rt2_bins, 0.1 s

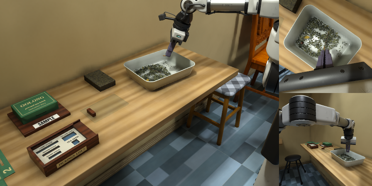R 795 -24 882, 18 27 -95, 85 -53 1, 3. Base. Camera -69 535 1375, 74 -36 -57, -44 -90 -1

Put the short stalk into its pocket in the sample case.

0 118 147 129 126 128 136 244 128 128 128
